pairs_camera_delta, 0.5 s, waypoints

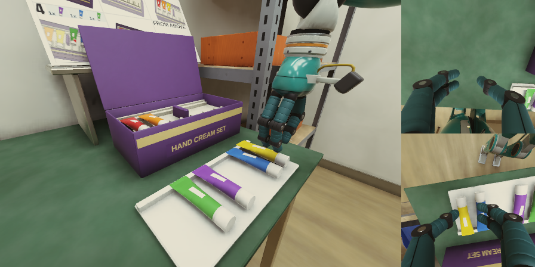R 155 11 322, -6 92 40, -79 20 -57, 32, tips 0 -25 145, 12 24 147, -12 24 147. L -297 15 130, 1 91 42, 72 -29 63, 31, tips 0 25 145, 12 -24 146, -12 -24 146. Base. Head -25 25. Camera 214, 0 -91 -42

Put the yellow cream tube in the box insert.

R: position x=+10 y=+9 z=+10 rotation rx=+0.0 ry=-5.0 rz=-2.8 thumb thumb_x=+0 thumb_y=+0 thumb_z=+0 index index_x=+0 index_y=+0 index_z=+0 middle middle_x=+0 middle_y=+0 middle_z=+0 | L: position x=+0 y=+0 z=+0 grip=+1 thumb thumb_x=+0 thumb_y=+0 thumb_z=+0 index index_x=+0 index_y=+0 index_z=+0 middle middle_x=+0 middle_y=+0 middle_z=+0 | base forward=+0 left=+0 turn_left=+0.0 | head pan=+0.1 tilt=+0.0
